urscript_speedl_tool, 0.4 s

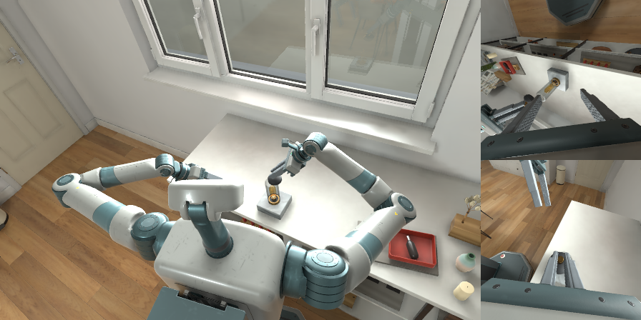R -28 994 825, -62 76 20, 32 1 95, 16. L -262 1012 806, 65 75 13, -73 57 37, 99. Camera 1260, -12 73 68, 99 17 0

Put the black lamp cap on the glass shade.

speedl(in_tool([0.000, 0.017, 0.042, 0.00, 0.00, 0.00]), a=5) # right
rq_move(236) # right
speedl(in_tool([0.000, -0.001, 0.000, 0.00, 0.00, 0.00]), a=5) # left
rq_move(59) # left
